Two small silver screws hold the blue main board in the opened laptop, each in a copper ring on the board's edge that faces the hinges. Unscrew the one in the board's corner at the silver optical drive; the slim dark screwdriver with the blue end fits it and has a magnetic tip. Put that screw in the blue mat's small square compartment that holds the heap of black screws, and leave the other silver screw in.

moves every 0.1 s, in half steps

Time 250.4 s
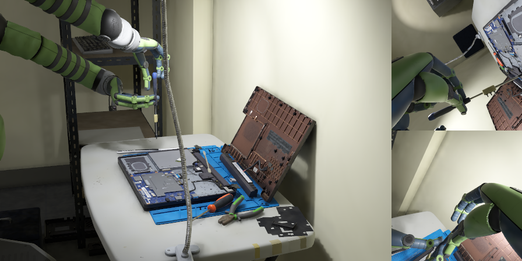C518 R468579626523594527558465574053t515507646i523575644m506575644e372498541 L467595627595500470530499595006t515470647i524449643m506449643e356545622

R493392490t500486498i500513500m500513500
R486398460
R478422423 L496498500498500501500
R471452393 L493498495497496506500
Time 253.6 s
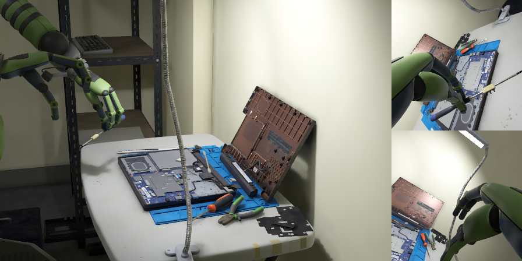C518 R430570529562577516574436520075t515496644i523585644m506585644e334481567 L437606597519598512410512542004t515468646i523450643m506449644e333503642

L480522474492456524500
L486530478491454523500
L493536479491454518500
L501548481489452513500t500491499i499506498
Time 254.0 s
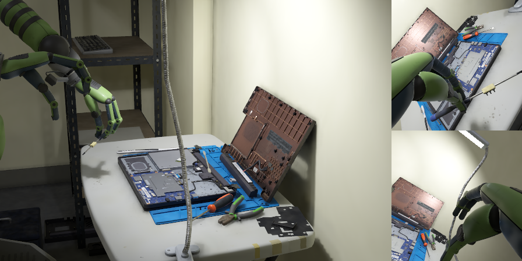C518 R430570529562577516574436520075t515496644i523585644m506585644e334481567 L435611593504599510402502518004t515468646i523450643m506449644e335508637

L507554483489452508500
L510560486489450506500
L510564486489450506500
L511572487488450504500
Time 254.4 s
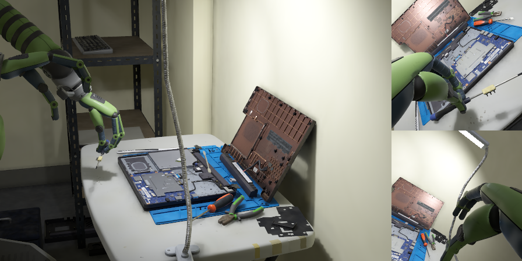C518 R430570529562577516574436520075t515496644i523585644m506585644e334481567 L436621590498600504400498490004t515468646i523450644m506449644e337518628

L511578487490454503500
L509582491492464502500
L506576495496478500500
L502552499498488501500
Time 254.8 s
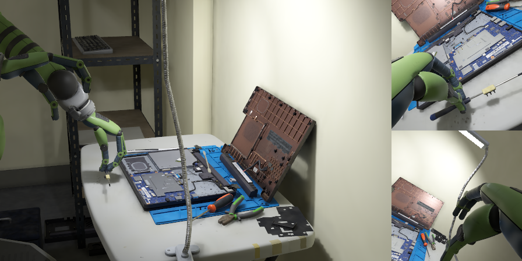C518 R430570529562577516574436520075t515496644i523585644m506585644e334481567 L438634589496600499404496472004t515468646i523450644m506449644e339529621

L500528500
hold
hold
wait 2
L498504501
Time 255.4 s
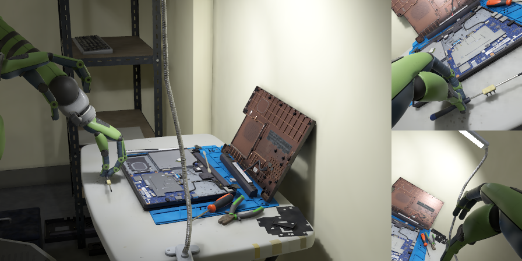C518 R430570529562577516574436520075t515496644i523585644m506585644e334481567 L438636588496600499405496470004t515468646i523450644m506449644e340532619

L498512501
L498518501
L498518501t500491500m500505498
L498516501
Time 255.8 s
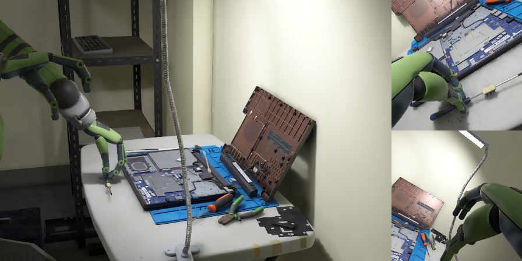C518 R430570529562577516574436520075t515496644i523585644m506585644e334481567 L438639588496600499405496471004t515468646i523450644m506449644e340533619

L498512501
L499510503
L499508503
hold
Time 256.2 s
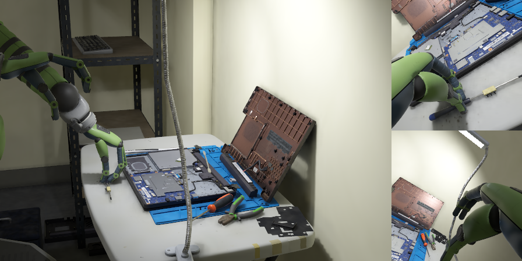C518 R430570529562577516574436520075t515496644i523585644m506585644e334481567 L438641588496600499405496470004t514469646i523450644m506450644e341534618

L498504501
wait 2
Lt501492500i500503499m500503499
Lt500497500i500501500m500501500
Lt500501500i500499500m500499500
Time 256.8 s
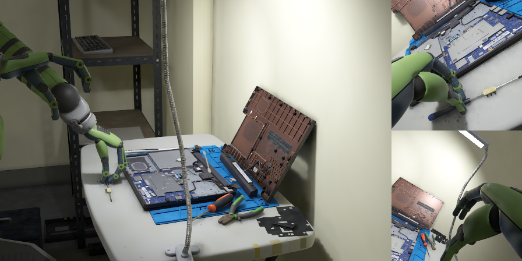C518 R430570529562577516574436520075t515496644i523585644m506585644e334481567 L438641588496600499405496470005t514470646i523450644m506450644e341535618

Lt500501500i500499500m500499500
Lt500502500i500498500m500498500
Lt500502500i500497500m500497500
Lt500506501i500493500m500493500
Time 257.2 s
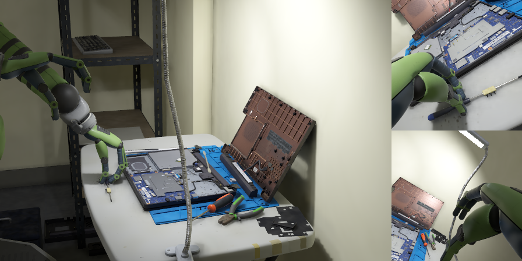C518 R430570529562577516574436520075t515496644i523585644m506585644e334481567 L438641588496600499405496470009t514472646i523448644m506447644e341535618

Lt501510500i500491500m500490500
Lt501511500m500493500
Lt501509499
hold
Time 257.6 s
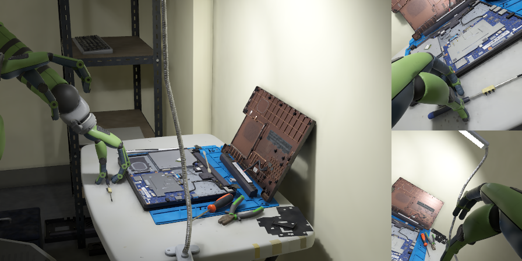C518 R430570529562577516574436520075t515496644i523585644m506585644e334481567 L438642588496600499405496470029t515483647i523439644m506438644e341535618

Lt500501500
Lt500498501i500501500m500501500
Lt500493501i500504499m500502499
Lt500489500i499506498m500503498
Lt500488500i499505498m500503499
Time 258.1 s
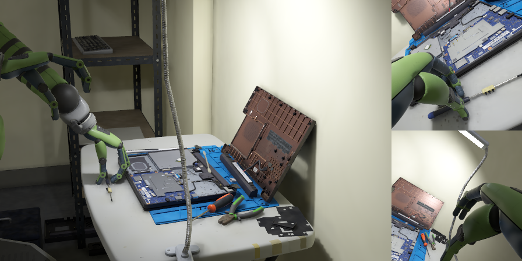C518 R430570529562577516574436520075t515496644i523585644m506585644e334481567 L438641588496600499405496471021t515478647i523443643m506440643e341535618

Lt500502499i501496501m500498501
Lt500507499i501494502e510492511
Lt500508499e522484520
Le532476531
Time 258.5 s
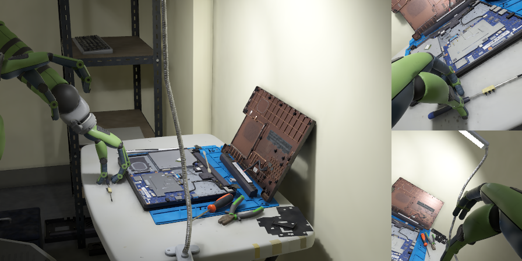C518 R430570529562577516574436520075t515496644i523585644m506585644e334481567 L438641588496600499405496470024t515478647i523440644m506439643e342534619

Lt499504500e536476535
Lt499504500e540478538
Le544480540
Le545480544
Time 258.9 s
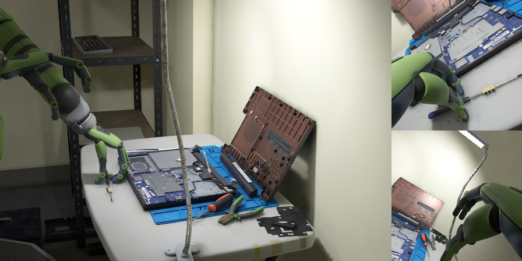C518 R430570529562577516574436520075t515496644i523585644m506585644e334481567 L438641589496600499405496470028t515482647i523439644m506438644e348530625

Le546482546
Lt500500499e549486547
Lt500499500e551488550
Lt500499500e554492551
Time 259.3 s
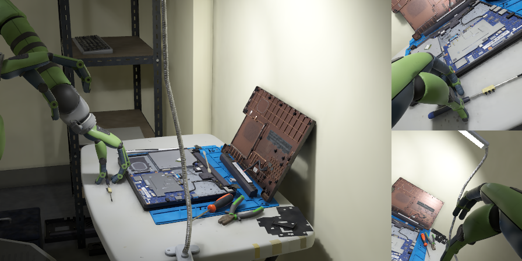C518 R430570529562577516574436520075t515496644i523585644m506585644e334481567 L438641588496600499405496470028t515481647i523439644m506438644e356527632

Lt500499500e556496555
Le556500556
Li500499500e559506557
Lt500499500e560510559
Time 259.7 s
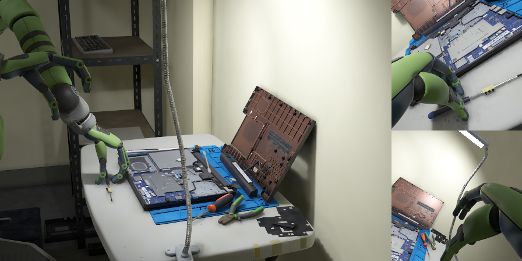C518 R430570529562577516574436520075t515496644i523585644m506585644e334481567 L438641588496600499405496471027t515481647i523439644m506438644e365527641

Le561516561
Lt501498500e561522561
Le562528562
Le561534561
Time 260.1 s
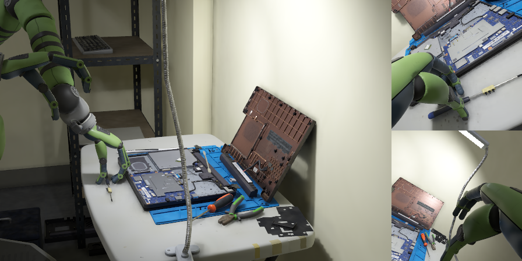C518 R430570529562577516574436520075t515496644i523585644m506585644e334482567 L438641588496600499405496471026t515479647i523438644m506438644e374530650

Le561540561
Le560548559
Le558554560
Le556560556
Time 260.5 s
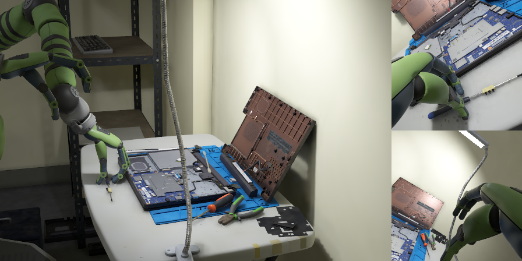C518 R430570529562577516574436520075t515496644i523585644m506585644e334482567 L438641588496600499405496471026t515479647i523438644m506438644e384537660

Lt499500500e554566555
Le550572553
R496498502 Le546580550
Le542584546
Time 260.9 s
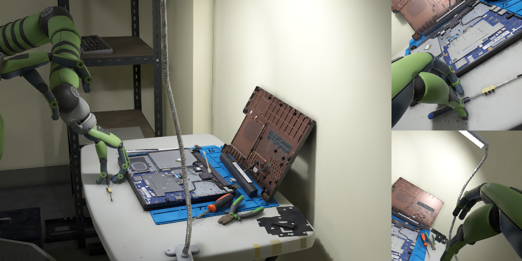C518 R430570529562577516574436520075t515496644i523585644m506585644e334481567 L438641588496600499405496471026t515479647i523438644m506438644e392547668

Lt500501500e537590541
L498496501t500508499i500494500m500494500e527574531
L496490502t500515499i500489500m500488500e515542519
L496476500e505512509
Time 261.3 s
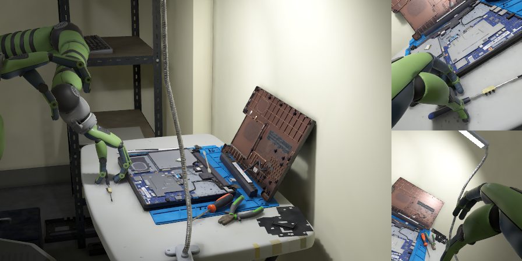C518 R430570529562577516574436520075t515496644i523585644m506585644e334481567 L438641588496600499405496471038t515485646i523432644m506433643e397559674

L496462500t500507499i500495500
L496442505499502498500t500501500m500496500
L492420511498504496500m500499500
L487408532498512488500e495438550
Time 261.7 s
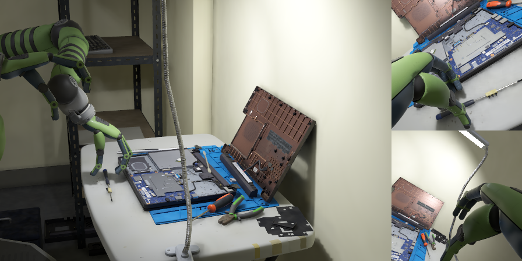C518 R430570529562577516574436520075t515496644i523585644m506585644e334481567 L437633589496600499404496471050t515492646i523427644m506426643e397556675

L487410557499522480500m500501500e496432583
L484422578497530472500e494430609
L484432590498534470500e488432624
L482440595497534468500e482436629
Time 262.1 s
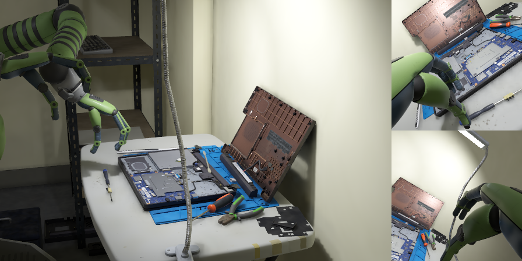C518 R430570530562577516574436520075t515496644i523585644m506585644e334481567 L436621597507600497402507482050t515492646i523427644m506427643e396544691

L480444596497536468500e474440631
L481444598497536468500e466444633
L481446598498536470500e458448632
L481446598498536470500e450454634
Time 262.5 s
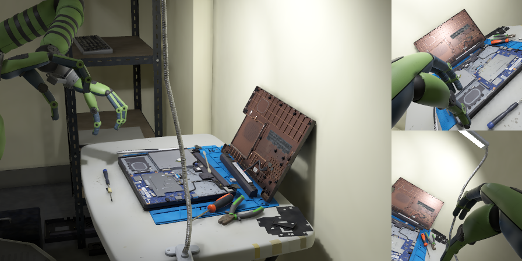C518 R430570529562577516574436520075t515496644i523585644m506585644e334482567 L435611614526596492404527504050t515492646i523427644m506427643e391535712

L483446597497536468500
L483446597499536467500
L484446599499536467500
L484452590498532470500
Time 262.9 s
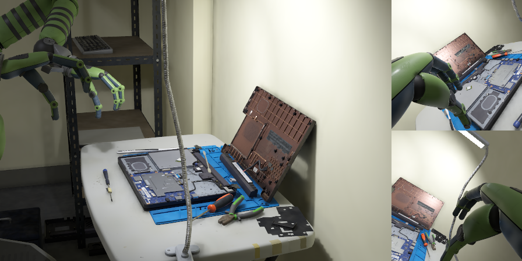C518 R430570530562577517574436520075t515496644i523585644m506585644e334481566 L433603627539591485411542520050t515492646i523427644m506427643e381528734

L486460577499528476500
L489472553498520483500
L493484531
hold
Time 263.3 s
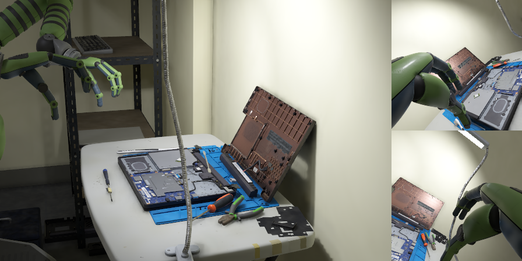C518 R430570530562577516574436520075t515496644i523585644m506585644e334481566 L432597638548585478422553532050t515492646i523427644m506427643e371527748

hold
hold
hold
hold
